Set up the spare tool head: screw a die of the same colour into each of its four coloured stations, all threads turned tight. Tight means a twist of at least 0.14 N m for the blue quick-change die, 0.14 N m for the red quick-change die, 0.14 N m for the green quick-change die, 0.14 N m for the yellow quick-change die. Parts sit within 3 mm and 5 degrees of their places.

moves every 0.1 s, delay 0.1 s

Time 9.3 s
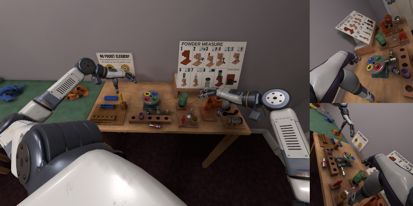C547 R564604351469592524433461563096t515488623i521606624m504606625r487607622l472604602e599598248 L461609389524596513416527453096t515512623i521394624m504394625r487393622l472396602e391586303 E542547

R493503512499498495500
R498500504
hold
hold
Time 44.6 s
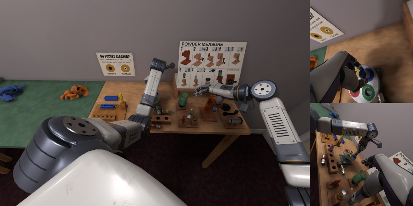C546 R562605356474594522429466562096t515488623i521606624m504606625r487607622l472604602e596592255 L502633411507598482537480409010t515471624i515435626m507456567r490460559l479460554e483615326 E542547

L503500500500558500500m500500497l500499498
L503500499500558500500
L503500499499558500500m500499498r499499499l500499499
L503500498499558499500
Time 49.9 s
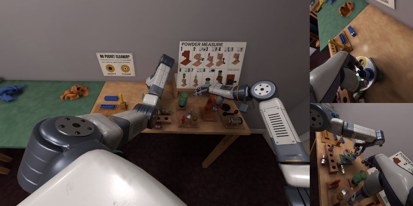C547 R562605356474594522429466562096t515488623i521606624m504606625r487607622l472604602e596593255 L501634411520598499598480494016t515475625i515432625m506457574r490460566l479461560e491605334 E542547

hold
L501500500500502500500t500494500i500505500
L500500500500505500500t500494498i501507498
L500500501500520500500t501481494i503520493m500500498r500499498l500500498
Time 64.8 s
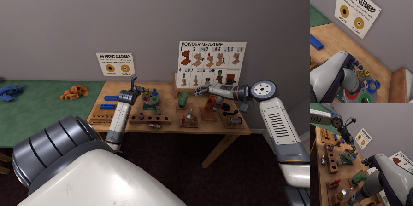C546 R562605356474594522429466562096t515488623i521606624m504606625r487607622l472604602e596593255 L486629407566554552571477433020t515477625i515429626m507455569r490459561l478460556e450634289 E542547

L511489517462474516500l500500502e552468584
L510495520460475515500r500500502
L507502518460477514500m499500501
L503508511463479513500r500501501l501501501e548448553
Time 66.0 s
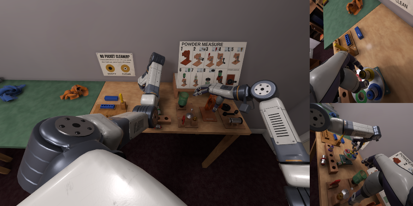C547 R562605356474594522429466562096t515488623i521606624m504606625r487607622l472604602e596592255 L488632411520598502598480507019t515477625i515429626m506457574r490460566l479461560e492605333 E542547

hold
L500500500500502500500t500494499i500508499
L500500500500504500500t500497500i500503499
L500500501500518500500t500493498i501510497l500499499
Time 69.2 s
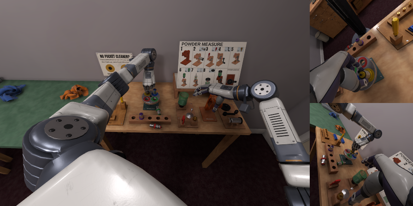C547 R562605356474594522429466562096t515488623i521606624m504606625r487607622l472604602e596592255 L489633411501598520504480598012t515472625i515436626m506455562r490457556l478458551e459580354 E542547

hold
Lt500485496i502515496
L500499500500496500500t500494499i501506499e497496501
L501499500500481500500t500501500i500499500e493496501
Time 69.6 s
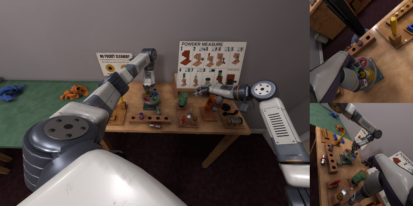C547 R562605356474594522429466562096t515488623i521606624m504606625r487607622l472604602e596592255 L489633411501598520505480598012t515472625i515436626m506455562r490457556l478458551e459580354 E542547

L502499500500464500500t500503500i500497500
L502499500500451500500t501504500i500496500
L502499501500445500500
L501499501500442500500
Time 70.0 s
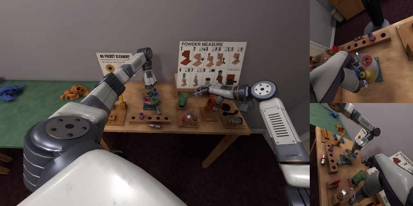C547 R562605356474594522429466562096t515488623i521606624m504606625r487607622l472604602e596593255 L489632411491598518457480588017t515476625i515432626m506455562r490457556l478458551e455580353 E542547

L501499502500441500500t500499500m500501505r500500503l500500502
L501499502501441500500m500502507r500502506l501502505
L501500502501440500500i500500499m500502508r500504505l501503505
L500500502500440499500m500500503r500502505l501502505e463510482
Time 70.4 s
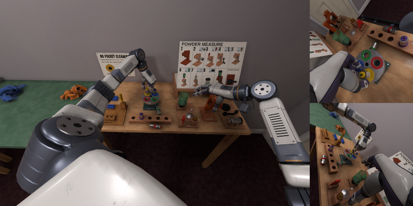C547 R562605356474594522429466562096t515488623i521606624m504606625r487607622l472604602e596593255 L489632411480598506407479530017t515476625i515431626m506457567r490458560l478459554e443587348 E542547

L499500502500440499500t500499500m500500502r500500503l500500503
L499500501500441499500m500500502r500499503l500500502
L500500501500441500500i500501500m500501503r500500502l500500502
L500500502500441500500m500500502
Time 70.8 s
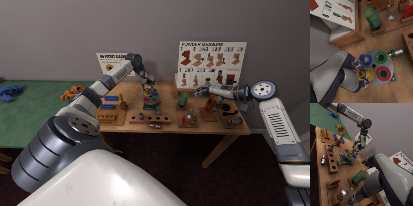C546 R562605356474594522429466562096t515488623i521606624m504606625r487607622l472604602e596593255 L489632411482598490414480453016t515475625i515431625m506458571r490459564l478460558e430590341 E542547

L499500502500441500500m500499502r500501501l501500501
L499500501500441499500
L499500500500440499500r500500501
L498500500500441500500m500499502
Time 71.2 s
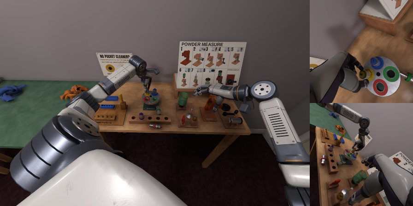C547 R562605356474594522429466562096t515488623i521606624m504606625r487607622l472604602e596593255 L489632411495598480475480405016t515475625i515431625m506457573r490460565l479461559e428593338 E542547

L498500500500441501500
L499500500500441501500
L499501499500440500500
L499501498499440500500
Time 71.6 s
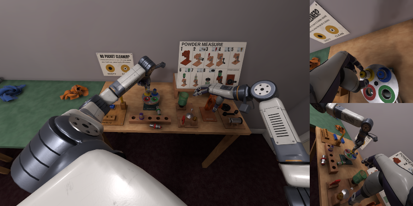C547 R562605356474594522429466562096t515488623i521606624m504606625r487607622l472604602e596593255 L488632411511598484551480416016t515475625i515432625m506456575r490460566l479461560e438599339 E542547

L500501497499443500500e541503509
L502501498499453500500e518482517
L501501498499463501500e499466522
L498501499499468501500e492461522
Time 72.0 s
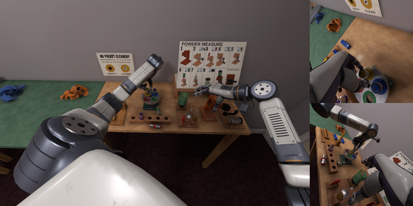C547 R562605356474594522429466562096t515488623i521606624m504606625r487607622l472604602e596593255 L489632411520598495593480470017t515475625i515430625m506456575r490459566l479461560e451599343 E542547

L498501498499469500500e498467518
L499501498499465499500e503470515
L500500498500463499500e507474513
L500500499500474500500
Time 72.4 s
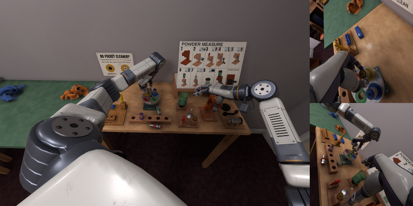C546 R562605356474594522429466562096t515488623i521606624m504606625r487607622l472604602e596593255 L488633411520598503597480514016t515475625i515431625m506456575r490459566l479461560e449586350 E542547

L500500500500489500500
hold
hold
hold
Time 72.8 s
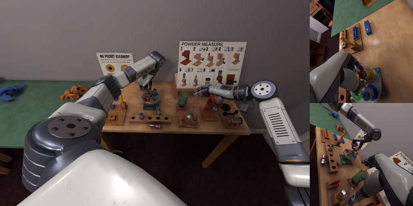C547 R562605356474594522429466562096t515488623i521606624m504606625r487607622l472604602e596593255 L488633411519598506593480530016t515475625i515431625m506456575r490459566l479461560e451582352 E542547

Lt500494500i500504500
L500500500500501500500
L500500500500502500500t500494500i500504500
L500500500500505500500t500496499i500504499m500500499
L500500501500519500500t500490496i501510497m500500497r500500498l500500498
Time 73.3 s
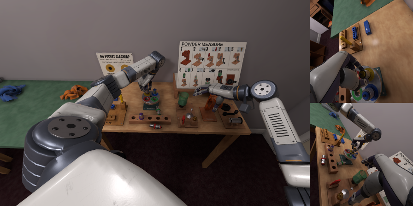C547 R562605356474594522429466562096t515488623i521606624m504606625r487607622l472604602e596593255 L488633411519598506594480529012t516472625i515433626m506456575r490459566l479461560e451582352 E542547

L500500502500535500500t501484494i503516495r500500497
L500500502500548500500t501483495i503517495m500500497l501500497e471490497
L500500502500555500500i503517495m500500497r500500497
L501499502500559500500m500500497r500500497l501499498
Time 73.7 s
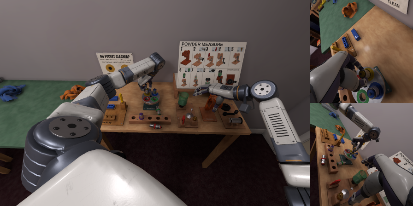C547 R562605356474594522429466562096t515488623i521606624m504606625r487607622l472604602e596593255 L488633411520598498597480489010t516470624i516434625m506456572r490460563l479461557e445580351 E542547

L501500502500560500500t500489497i501512497m500500497l500500498
L502500502500559500500t499494498i500508498m500500497r500500497l500500498
L502500502500559499500m500500497l500500498
L503500501500559499500m500500497r500499497l500499498
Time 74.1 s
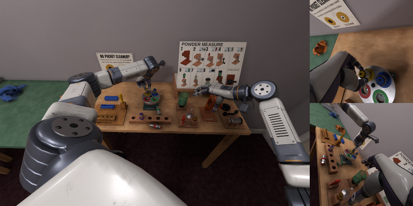C546 R562605356474594522429466562096t515488623i521606624m504606625r487607622l472604602e596593255 L489633411512598484559480422011t516470624i515434625m507456568r490460560l479460555e431576349 E542547

L503500500500559500500m500500497l500499498
L503500499500558500500e482486494
L503500499500558500500
L503499499500556499500t501492498i502509498m500499499r500499499l500499499
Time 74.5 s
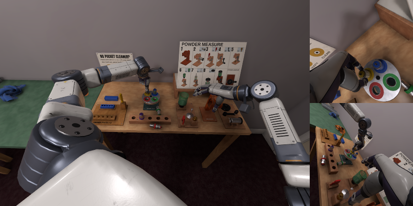C547 R562605356474594522429466562096t515488623i521606624m504606625r487607622l472604602e596593255 L489633411496598480485480403011t515471624i515434625m507456564r490459558l478459552e422570345 E542547

L502499499500554499500
L502500499500552500500t501490498i502510498
L502500498500552500500t500492498i501508498r499499499l500500499
L502500498500553500500i501507498
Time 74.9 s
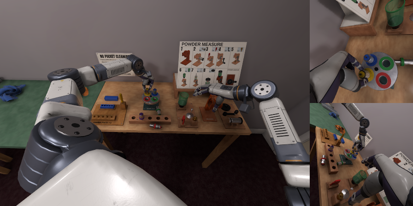C547 R562605356474594522429466562096t515488623i521606624m504606625r487607622l472604602e596593255 L489633411484598487424480439012t515471624i515434625m507455563r490458557l478458552e421570345 E542547

L501500498500557500500
L501500497500559500500i501508498
L500500497500560500500t500489498i501509498
L500500497500560500500t501487497i502511497e540501515
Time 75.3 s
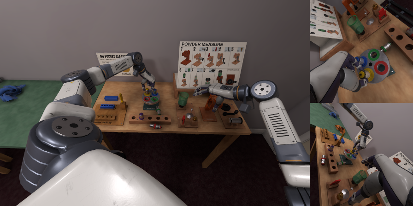C547 R562605356474594522429466562096t515488623i521606624m504606625r487607622l472604602e596593255 L489633411480598501402480507012t515472624i515435625m507455563r490457556l478458551e430574349 E542547

L499500497500560501500t501485496i502512497
L499500498500561501500t501483495i502514496
L499500498500561501500t501482494i502515495m500500499
L499499498500558501500
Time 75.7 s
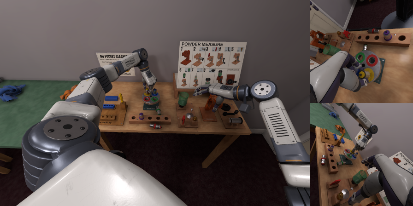C547 R562605356474594522429466562096t515488623i521606624m504606625r487607622l472604602e596592255 L489633411488598516438480576011t516472625i515435625m507455563r490457556l478458551e446574354 E542547

L498499499500552502500
L499499499500540502500t499482495
L499499499500522502500
L500499499500508501500
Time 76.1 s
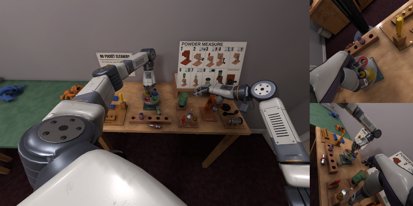C547 R562605356474594522429466562096t515488623i521606624m504606625r487607622l472604602e596592255 L489633410501598520501480598011t517471624i515436625m507455562r490457556l478458551e455572356 E542547

hold
hold
L500499499500500500500
hold
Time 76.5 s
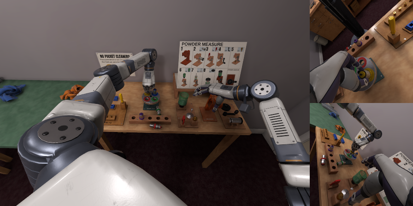C547 R562605356474594522429466562096t515488623i521606624m504606625r487607622l472604602e596592255 L489633410503598519508481598011t517472625i515436625m507455562r490457556l478458551e456572356 E542547

hold
Lt498482494
Lt498487496i502510497
L500499499501499501500t499496499i500503499
L500499500501495502500t500501500i500499500
L501498500501480502500t500502500i500497500
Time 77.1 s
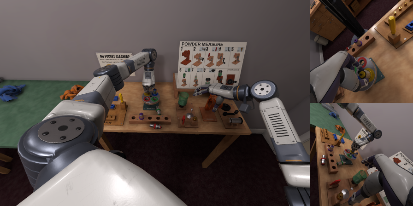C547 R562605356474594522429466562096t515488623i521606624m504606625r487607622l472604602e596592255 L489633410503598519507481598012t517473625i515435625m507455562r490457556l478458551e456572356 E542547

L501498500501463501500i500498500
L500499500500450501500t500501500
L500499501500444500500i500501500
L500499502500440500500e463504491
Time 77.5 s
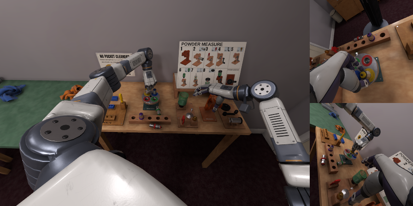C547 R562605356474594522429466562096t515488623i521606624m504606625r487607622l472604602e596593255 L489632410491598518459480589016t517475625i515433625m507455562r490457556l478458551e452574355 E542547

L500499502500439500500
L500500502500440500500t500501500m500501502r500501501l500501501
L500500502501440500500
L500500502501440500500
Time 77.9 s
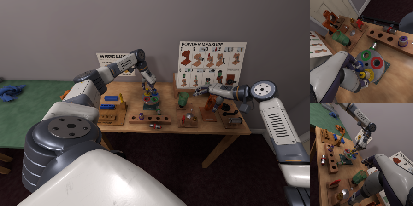C546 R562605356474594522429466562096t515488623i521606624m504606625r487607622l472604602e596593255 L489633411480598505407480531016t517475625i515434625m507456563r490458557l478459551e438575351 E542547

L499500502501441499500r500500501e463489487
L499500502501443499500
L499500501501446499500
L499500501500448500500
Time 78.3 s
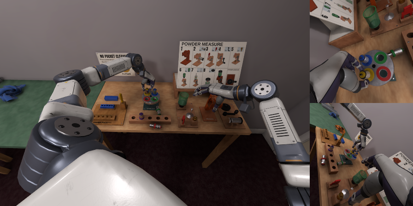C546 R562605356474594522429466562096t515488623i521606624m504606625r487607622l472604602e596592255 L489632411482598491413480455016t517476625i515433625m507456564r490458558l478459552e424572346 E542547

L499500501500449500500
L498501501500447500500e499504498
L498500501500444499500
L498500501500443499500
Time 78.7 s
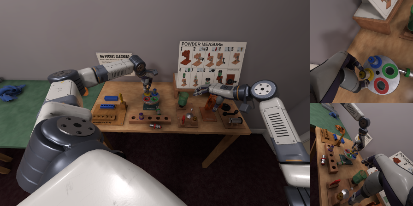C547 R562605356474594522429466562096t515488623i521606624m504606625r487607622l472604602e596593255 L489632411492598481464480409017t517476625i515433625m507456564r490458558l478459552e420571344 E542547

L498500500500442500500
L499500500500441500500
L499500499500440500500
L499500499500440500500i500502500e533512511
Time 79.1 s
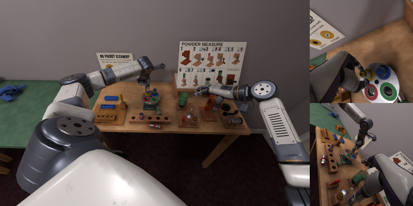C547 R562605356474594522429466562096t515488623i521606624m504606625r487607622l472604602e596593255 L489632411509598482539480410017t517476625i515433625m507456564r490458558l478459552e426576346 E542547

L499501498499439501500
L499501498499440501500
L500501497499440500500i500502499
L501501497500443500500
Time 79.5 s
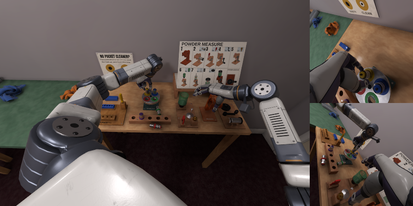C547 R562605356474594522429466562096t515488623i521606624m504606625r487607622l472604602e596592255 L488632411519598494592480467016t517476625i515434625m507456564r490458558l478459552e439581350 E542547

L501501497500449500500e529501506
L501501498500462500500e519493507
L501500499500479500500
hold
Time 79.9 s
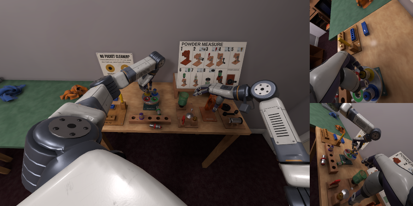C547 R562605356474594522429466562096t515488623i521606624m504606625r487607622l472604602e596592255 L488633411519598506594480528016t517476625i515434625m507456564r490458558l478459552e450582352 E542547

hold
Li500501500
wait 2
Lt498494500i500498501m500500510r500501508l501502508
L500500500500501500500i500497501
